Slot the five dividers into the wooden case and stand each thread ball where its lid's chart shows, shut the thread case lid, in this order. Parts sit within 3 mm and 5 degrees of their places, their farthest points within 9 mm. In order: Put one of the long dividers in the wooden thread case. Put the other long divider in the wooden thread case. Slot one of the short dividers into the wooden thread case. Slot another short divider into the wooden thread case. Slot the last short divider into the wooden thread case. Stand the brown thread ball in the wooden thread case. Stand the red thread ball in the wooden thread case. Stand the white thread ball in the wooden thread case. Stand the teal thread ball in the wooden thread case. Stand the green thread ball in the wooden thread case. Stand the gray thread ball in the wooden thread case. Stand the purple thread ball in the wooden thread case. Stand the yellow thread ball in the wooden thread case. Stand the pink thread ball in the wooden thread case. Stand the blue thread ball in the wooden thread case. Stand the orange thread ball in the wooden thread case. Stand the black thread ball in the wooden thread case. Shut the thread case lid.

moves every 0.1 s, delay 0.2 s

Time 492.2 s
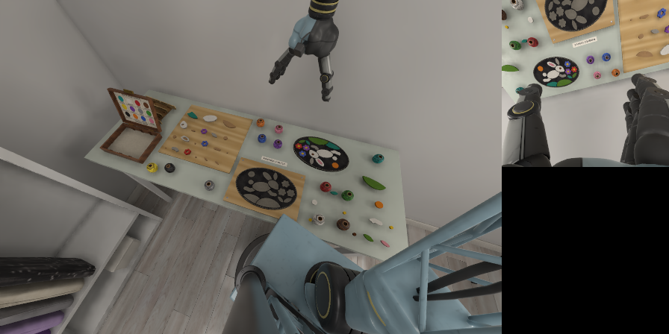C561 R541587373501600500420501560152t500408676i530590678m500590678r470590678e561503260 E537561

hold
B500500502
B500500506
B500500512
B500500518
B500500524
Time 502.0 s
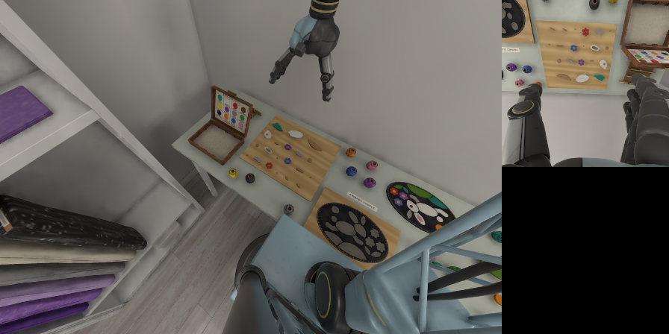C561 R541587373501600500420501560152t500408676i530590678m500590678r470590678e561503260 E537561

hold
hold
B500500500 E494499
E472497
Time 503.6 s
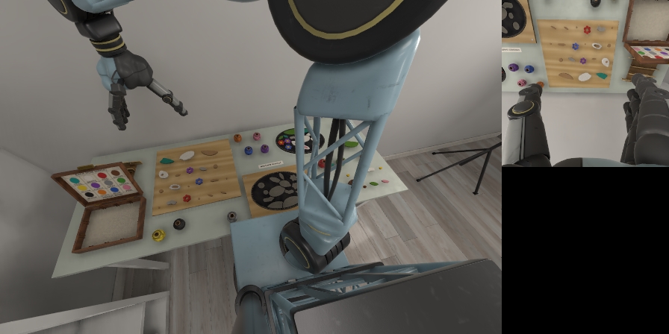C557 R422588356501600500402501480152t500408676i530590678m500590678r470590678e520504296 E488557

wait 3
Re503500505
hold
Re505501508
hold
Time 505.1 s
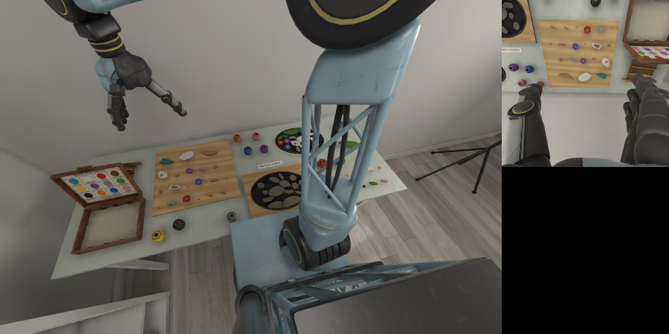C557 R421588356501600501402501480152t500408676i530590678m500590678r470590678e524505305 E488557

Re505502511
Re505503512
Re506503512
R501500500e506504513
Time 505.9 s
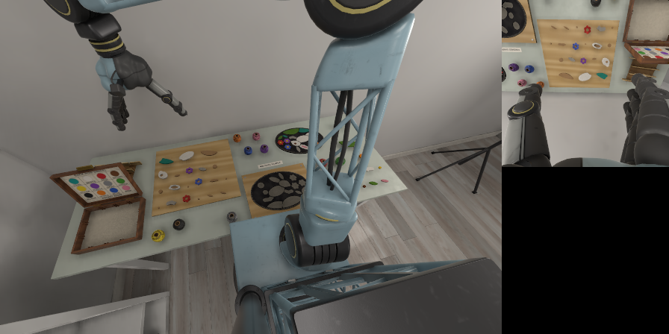C557 R422588356501600500402501480152t500408676i530590678m500590678r470590678e529508314 E488557

Re506506517
Re506507518
Re505507518
Re505508519
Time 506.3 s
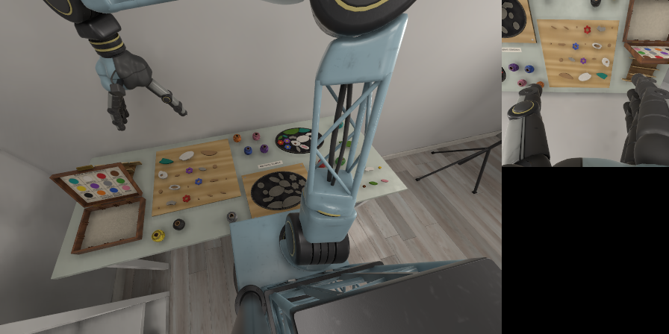C557 R421588356501600501402501480152t500408676i530590678m500590678r470590678e531511321 E488557

Re505509520
Re505511521
Re505511521
Re504511521
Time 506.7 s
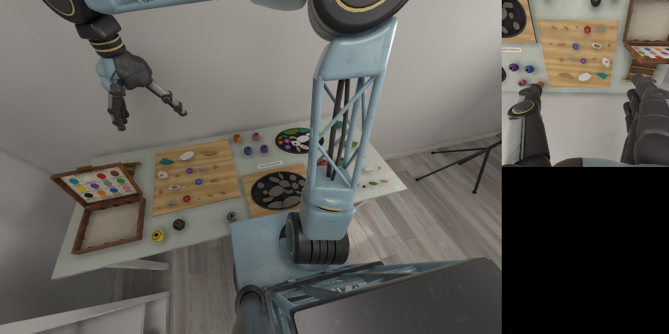C557 R421589356501600501402501480152t500408676i530590678m500590678r470590678e533513327 E488557

Re504512521
Re503513522
Re503514522
Re502515522
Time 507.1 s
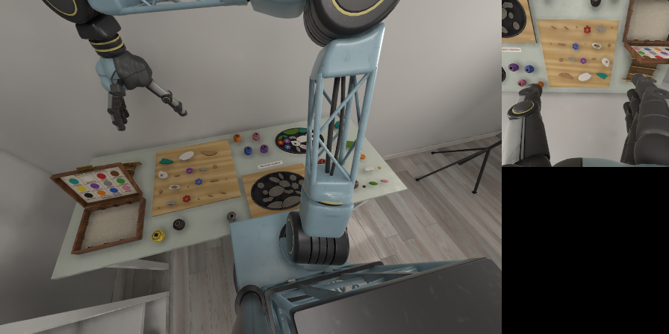C557 R421589356500600501402501480152t500408676i530590678m500590678r470590678e535518336 E488557

R501500499e501516522
Re501516522
Re500517522
Re499517521
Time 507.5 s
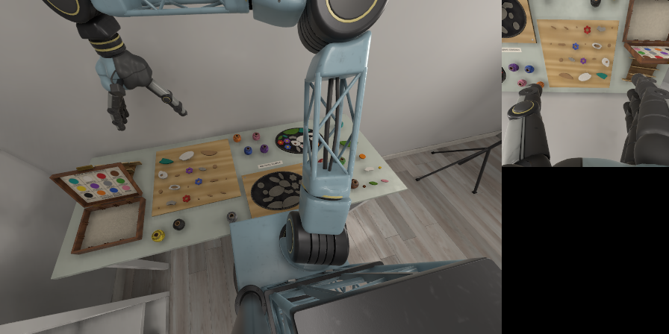C557 R421588356500600501402501480152t500408676i530590678m500590678r470590678e536524344 E488557

Re498518521
Re497519521
Re496520521
Re496520520
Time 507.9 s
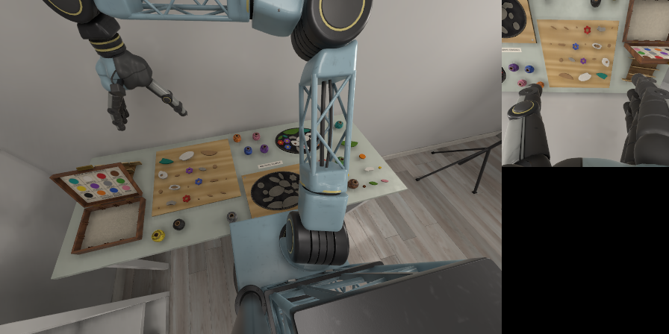C557 R422588356500600501402500480152t500408676i530590678m500590678r470590678e536531353 E488557

Re495520519
Re494520519
Re493521519
Re493522518
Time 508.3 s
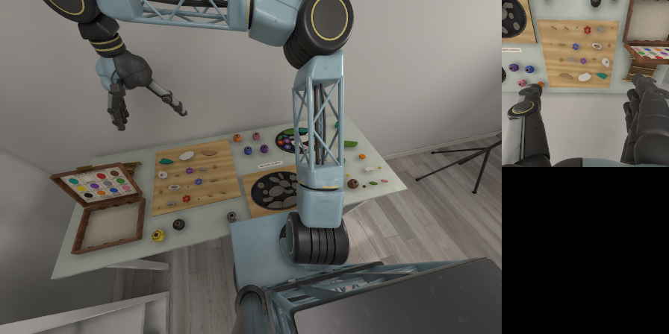C557 R421588356500600501402500480152t500408676i530590678m500590678r470590678e535539361 E488557

R500500500e492522517
Re491522516
Re490523516
Re489523515
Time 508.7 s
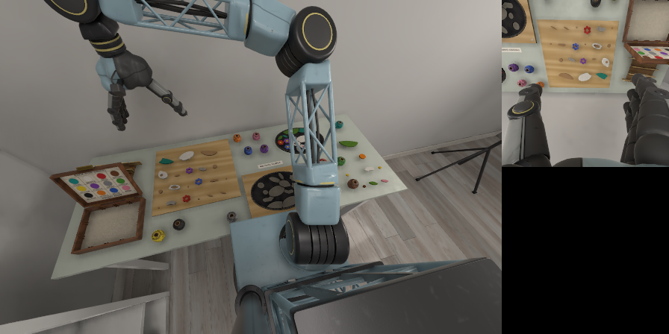C557 R421588356500600501402500480152t500408676i530590678m500590678r470590678e533548369 E488557

R500500500e489523514
R501500500e488523513
Re487524512
Re486523511
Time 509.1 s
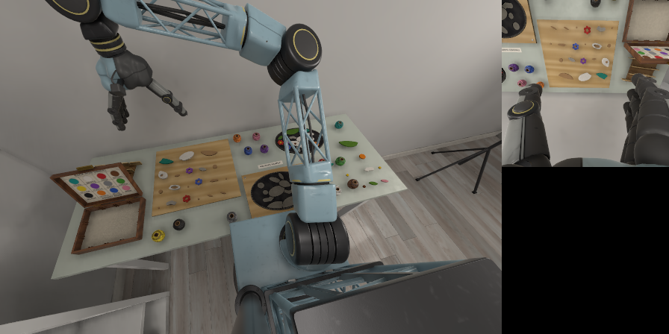C557 R421588356500600501402500480152t500408676i530590678m500590678r470590678e528560377 E488557

Re486523510
R500497500t500504500i500496500m500496500r500496500e487518508
R500495500t500507500i500493500m500493500r500493500e489512504
R499493500t500510500i500490500m500490500r500490500e492503500
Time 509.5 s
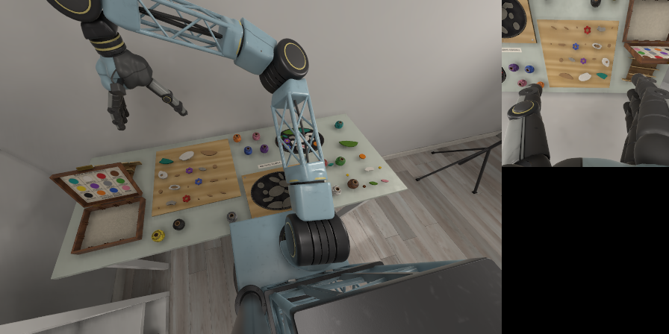C557 R421588356500600500402500480152t500409676i530589678m500589678r470589678e523569381 E488557

R497493500t500510499i500490499m500490499r500490499e494497497
R493495501t500509499i500490499m500490499r500490499
R488499501t500507500i500490500m500490500r500490500
R483505502500502500500t500506500i500490500m500490500r500490500
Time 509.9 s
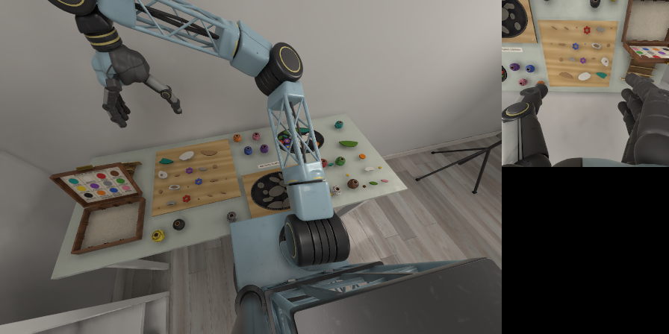C557 R420585356500600501402500480134t500420676i530577678m500577678r470577678e520569381 E488557

R479508502500505500500t500507500i500489500m500489500r500489500e484502497
R475512503500509500500t500507500i500489500m500489500r500489500e481503497
R472515503500511501500t500508499i500489500m500489500r500489500e480504497
R471517503500512501500t500508499i500489500m500489500r500489500e481503496
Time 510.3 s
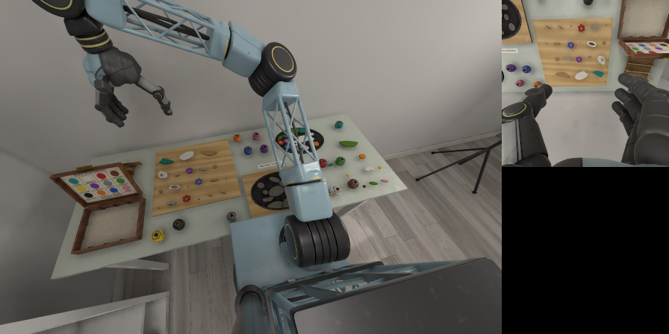C557 R413588357501600500401501485113t500427676i530564678m500564678r470564678e515569379 E488557

R473517503500512501500t500509500i500488500m500488500r500488500e482504496
R474516503500512501500t500509500i500488500m500488500r500488500e483504496
R475516503500512501500t500510500i500488500m500488500r500488500e484505497
R477516502500512501500t500511500i500489500m500489500r500489500e485504497
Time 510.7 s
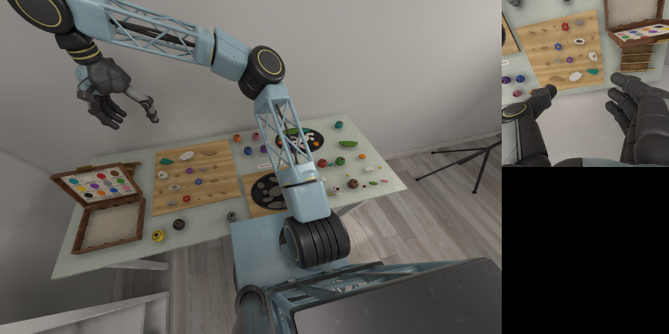C557 R401595358501600500400501502091t500436676i530550678m500550678r470550678e507570378 E488557

R478517502501512501500t500511500i500489500m500489500r500489500e486505497
R480518502501512501500t500510500i500489500m500489500r500489500
R481517502500513501500t500511500i500488500m500488500r500488500
R483518502500513501500t500511500i500488500m500488500r500488500
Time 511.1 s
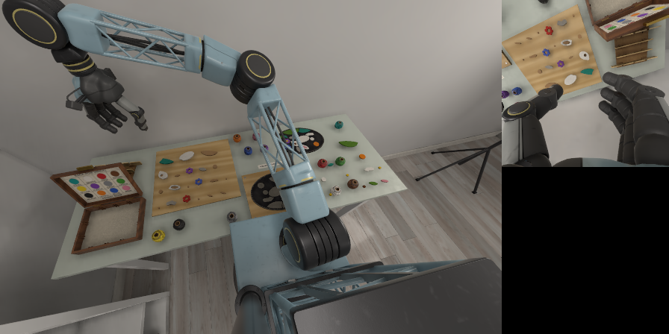C557 R392602359500600500402500520066t500448676i530537678m500537678r470537678e500572376 E488557

R483518501500512501500t500512500i500488500m500488500r500488500e490506498
R483518501501512501500t500512500i500489500m500489500r500489500e489509499
R483518502501513501500t500512500i500495500m500495500r500495500
R483518502500513501500t500512500i500496500m500496500r500496500
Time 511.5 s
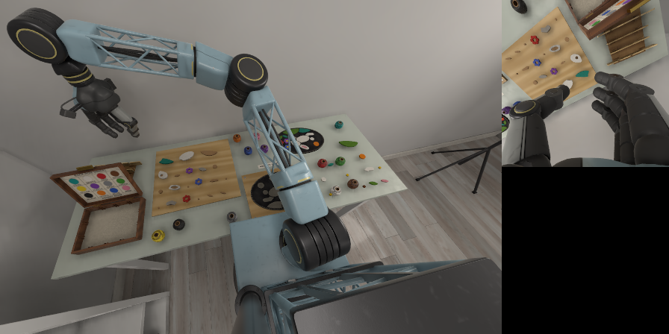C557 R384610360499600500408499539036t500462676i530521678m500521678r470521678e494575375 E488557

R483517501500512501500t500512500
R483517502501512501500t500506500i500499500m500499500r500499500
R483516502501512501500t500508497i500494498m500494498r500494498e488508497
R483516502500512501500t500502500i500499500m500499500r500499500e487509497
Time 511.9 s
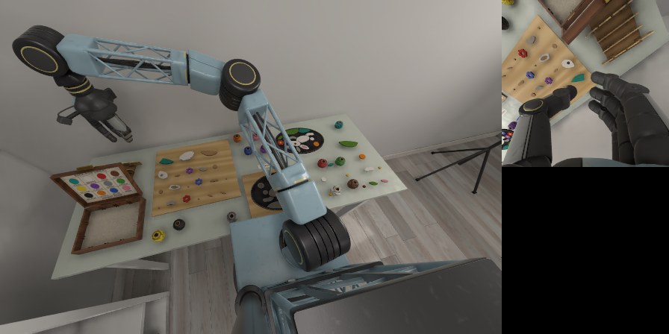C557 R377617361499600501415499553020t500474676i530518678m500518678r470518678e490577374 E488557

R482516502500513501500t500504500e487508496
R482516501501513501500i500502501m500502501r500502501e485506494
R482516502501512501500t500505498i500498499m500498499r500498499e486507494
R482516502500512501500t500501500i500501500m500501500r500501500e485507494
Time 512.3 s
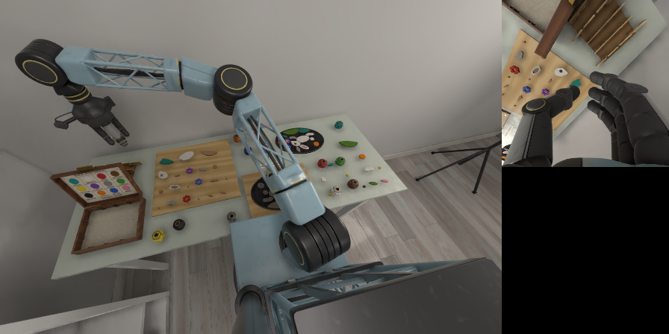C557 R369625362498600502428498569014t500479676i530516678m500516678r470516678e482580371 E488557

R482515502500512501500t500501500e484508494
R481515501501512501500t500500501
R481516502501513500500
R480517503501513500500
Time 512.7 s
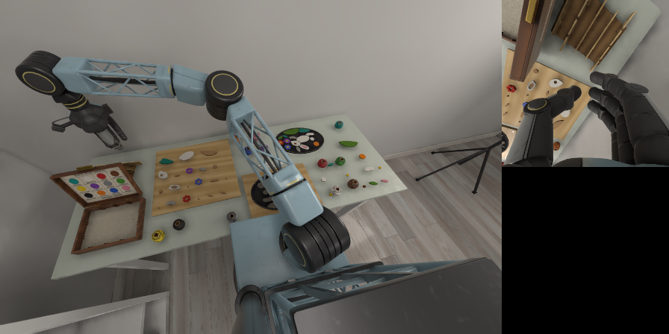C557 R362630363498600502439497579013t500480675i530516678m500516678r470516678e478583369 E488557

R479517502501512501500
R479517502501512501500
R480517502501512501500e481512490
R478518502500512501500e479513488
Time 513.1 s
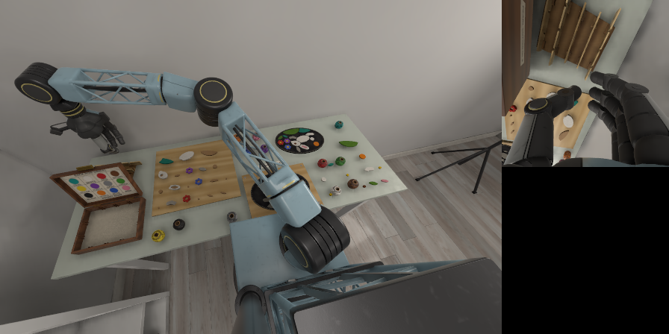C557 R354637364499600504455496589013t500481676i530517678m500517678r470517678e470586365 E488557

R477520502500512501500e479515487
R477520503501512501500
R476521503501512500500
R477521503501511500500
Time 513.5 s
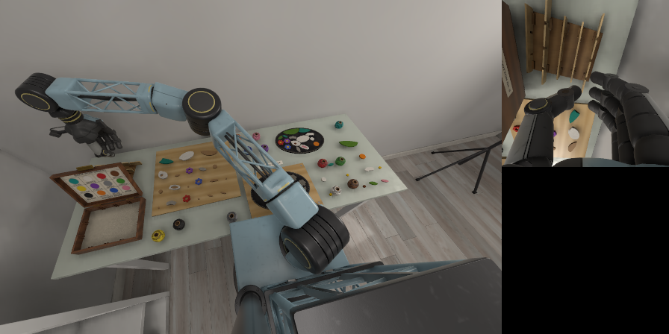C557 R345645365499600504471496596013t500481676i530517678m500517678r470517678e461591359 E488557

R478520502501510501500
R483517501501507501500e483516486
R490511501501504501500e489515493
Re497506499
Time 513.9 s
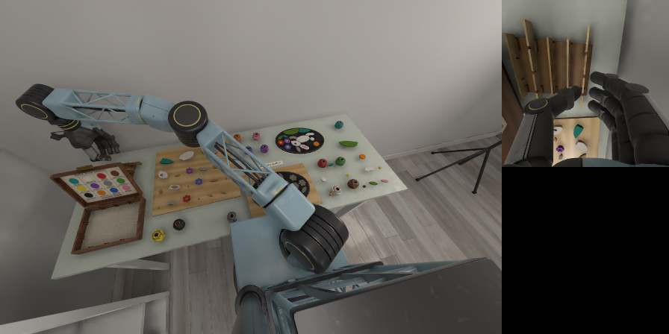C557 R335653366500600504486496599013t500481676i530517678m500517678r470517678e451596351 E488557

hold
hold
hold
hold
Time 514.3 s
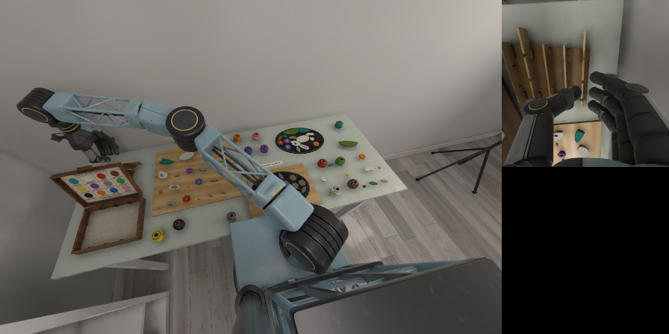C557 R334655366499600505488495599013t500481676i530517678m500517678r470517678e448600349 E488557

R501500500
hold
Re499499501
Re499497501
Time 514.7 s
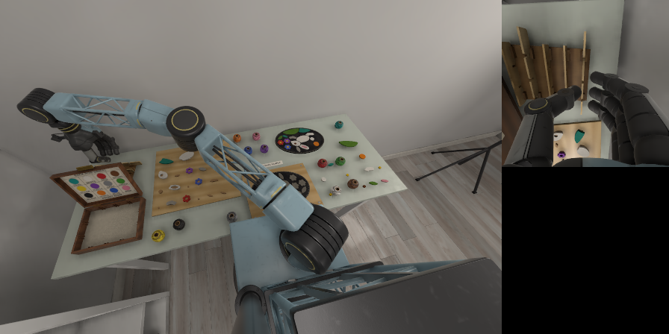C557 R334656366499600505488495599013t500481676i530517678m500517678r470517678e449600349 E488557

R500500500e499497502
Re500496502
Re500494503
Re501493503
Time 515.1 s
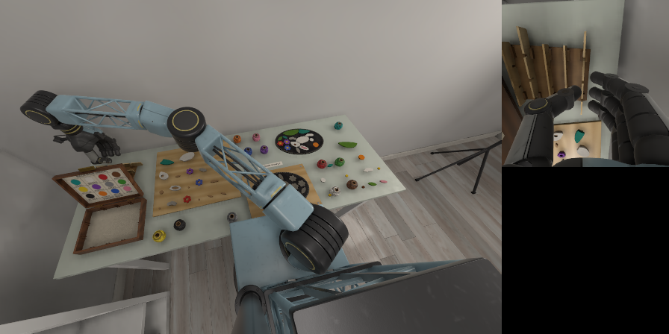C557 R334658366499600505488495599013t500481676i530517678m500517678r470517678e449601350 E488557

Re501492504
Re501492504
Re501491504
Re500491503
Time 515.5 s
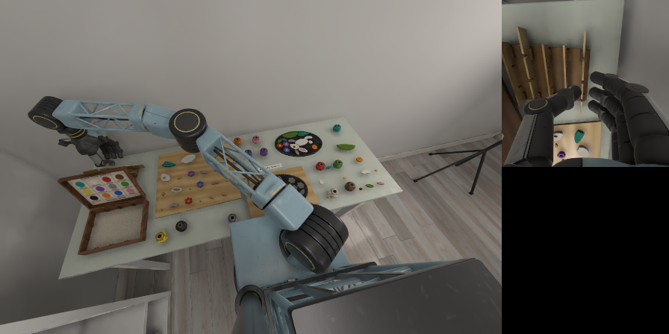C557 R334665366499600505488495599013t500481676i530517678m500517678r470517678e449604351 E488557

R500500500500500500500e500491502
Re500491502
Re501491503
Re501490503
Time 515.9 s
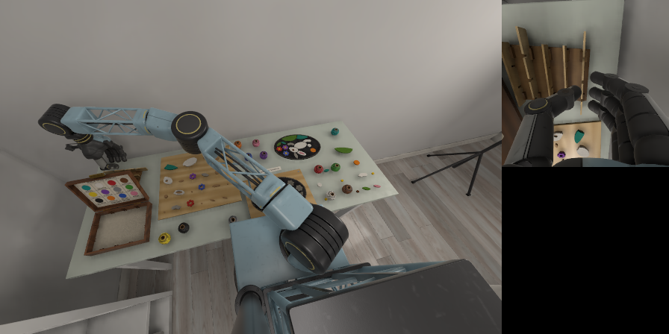C557 R334671366499600505488495599013t500481676i530517678m500517678r470517678e449608352 E488557

Re501491503
Re500490502
Re500490502
Re500490502
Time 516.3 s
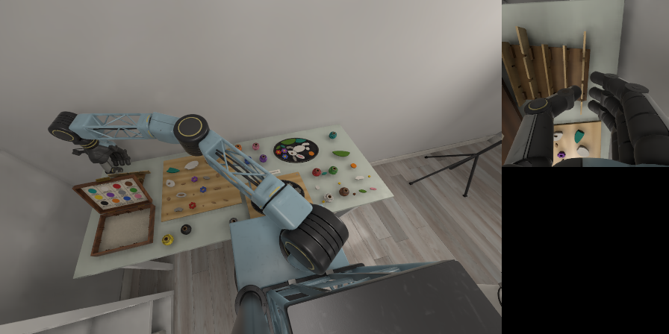C557 R334680366499600505488495599013t500481676i530517678m500517678r470517678e449612353 E488557

Re500490502
Re501490502
Re500489502
Re500489501
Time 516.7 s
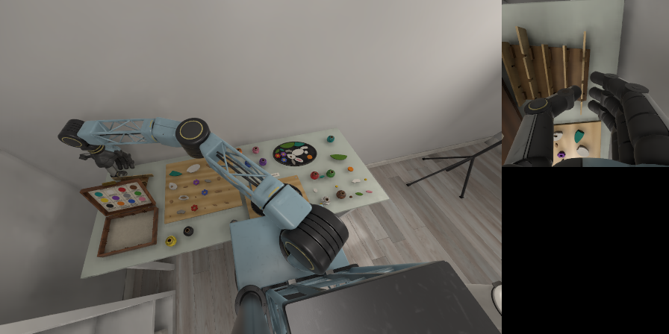C557 R334689366499600505488495599013t500481676i530517678m500517678r470517678e449616354 E488557

Re499489501
Re499489501
Re499489500
Re500489500
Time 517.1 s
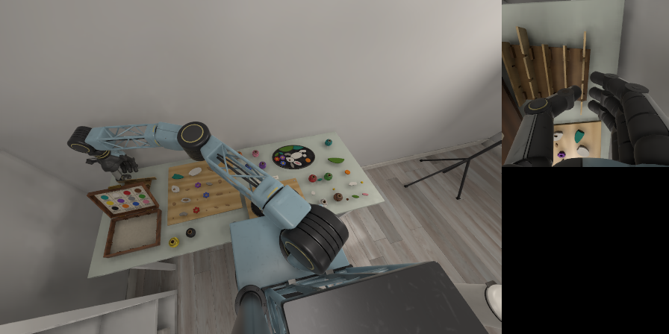C557 R334697366499600505488495599013t500481676i530517678m500517678r470517678e449621354 E488557

Re499489499
Re499489499
Re499490498
R500499500e500490499
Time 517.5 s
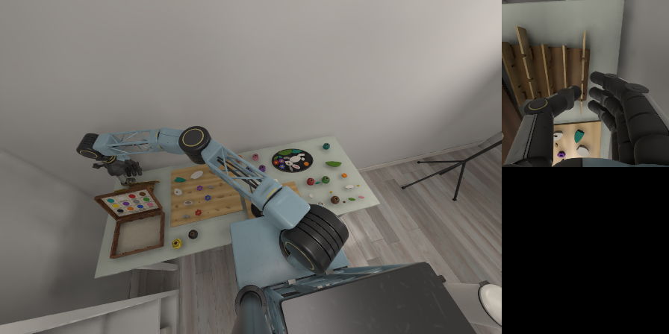C557 R334707366499600505488495599013t500481676i530517678m500517678r470517678e449626354 E488557

Re499492499
Re499494499
Re499494499
Re499494499
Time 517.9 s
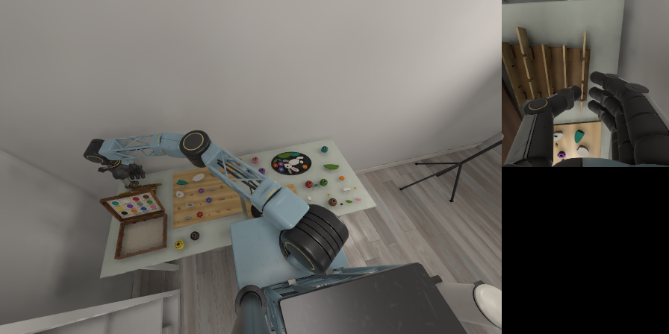C557 R334714366499600505488495599013t500481676i530517678m500517678r470517678e448630353 E488557

R501499500e499495499
Re501495500
Re500497500
Re500499500
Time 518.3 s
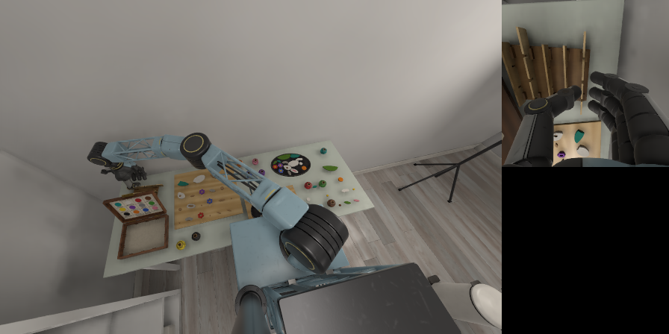C557 R334719366499600505487495599013t500481676i530517678m500517678r470517678e448633352 E488557

hold
hold
hold
R499504499
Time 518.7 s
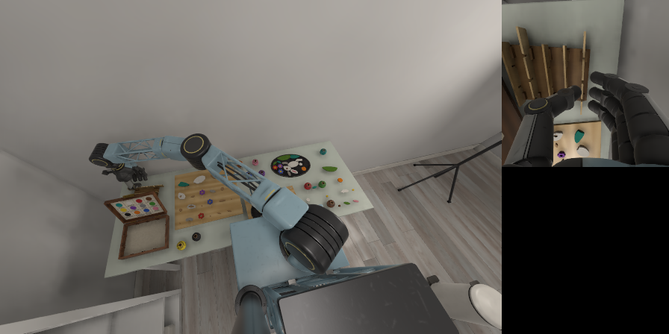C557 R334720366499600505487495599013t500481676i530517678m500517678r470517678e448633352 E488557

R498510498500501500500
R497518497
R497522498500501500500
R498525499
R500525499
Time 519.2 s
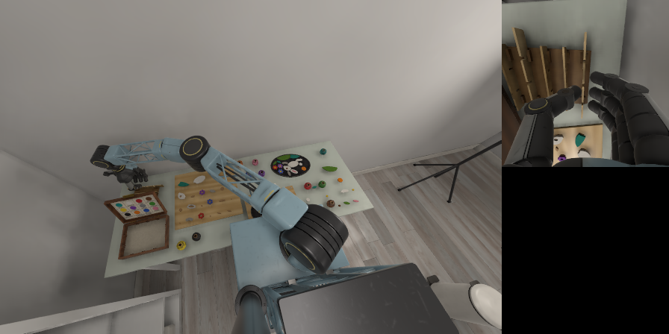C557 R333724365499600505488495599013t500481676i530517678m500517678r470517678e447635350 E488557

R500519500
R500513500
R500506500
hold
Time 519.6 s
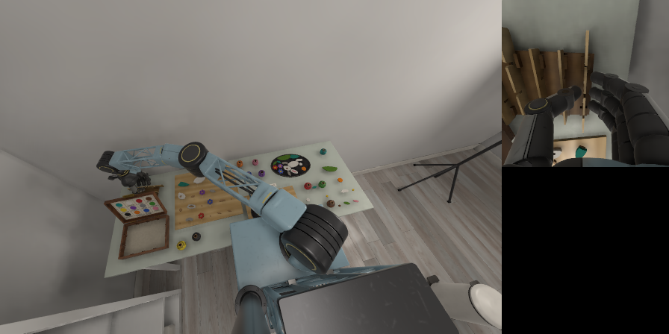C557 R332735365500600505489495599013t500481676i530517678m500517678r470517678e445641346 E488557

hold
hold
hold
Rt500501500i500499500m500499500r500499500
Rt500504500i500495500m500495500r500495500
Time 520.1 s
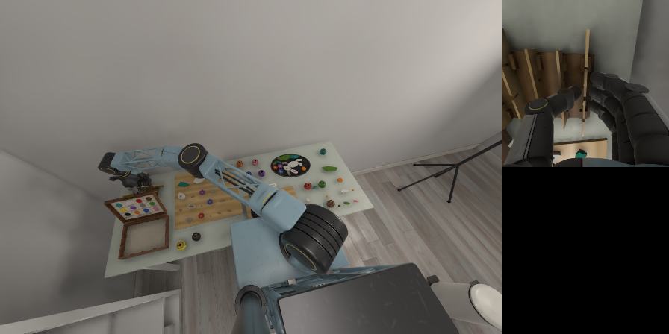C557 R332736365499600505489495599013t500481676i530517678m500517678r470517678e445641347 E488557

hold
Rt500504500i500495500m500495500r500495500
Rt500504500i500495500m500495500r500495500
Rt500504500i500495500m500495500r500495500
Rt500501500i500500499m500500499r500500499
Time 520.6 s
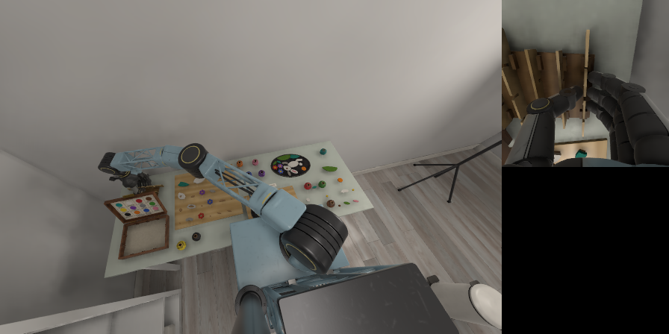C557 R332736365499600505489495599005t500484676i530512678m500512678r470512678e445641347 E488557

Rt500511495i500495497m500495497r500495497
Rt500522489i500490495m500490495r500490495
Rt500528483i500485493m500485493r500485493
R501498500t500527485
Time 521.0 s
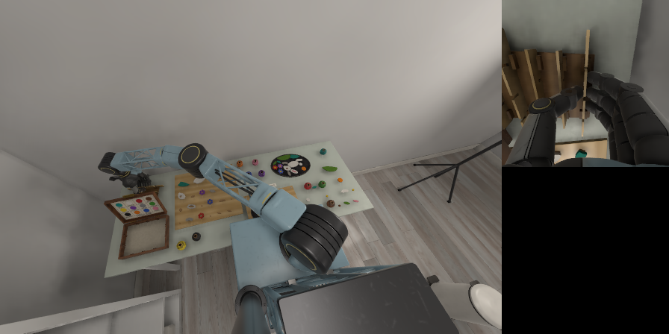C557 R332736365499600505489495599000t500487675i530510677m500510677r470510677e445641347 E488557

R501492500i500485493m500485493r500485493
R500484499e503494504
R500473495e505488507
R501464490e504481509
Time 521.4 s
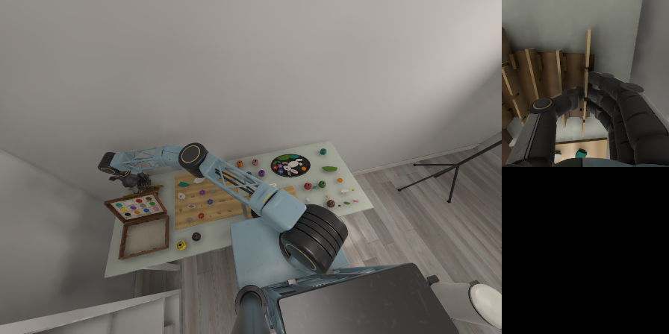C557 R333735365499600505489495599000t500489674i530509677m500510677r470510677e445640347 E488557

R501454486e505473510
R501447482500499500500e505471509
R501445478e504470507
R503447477500498499500e503469504
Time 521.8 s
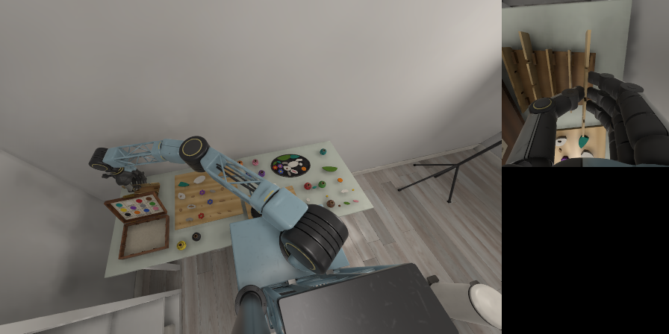C557 R332721362499600506489494599000t500489674i530509677m500510677r470510677e447633351 E488557

R504449474501498499500e504471503
R505449472501498500500
R507451468500498500500
R510456466500498499500e504474501
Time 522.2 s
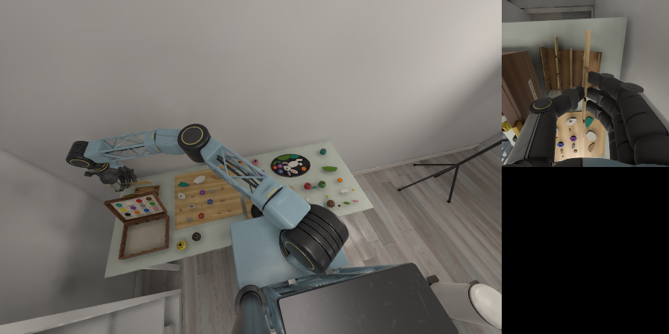C557 R333700352499600507487493599000t500489674i530509677m500510677r470510677e449621354 E488557

R514466461500498499500e504480502
R517477458500498499500e506483503
R520491456501498500500e505489504
R521505454e504498504
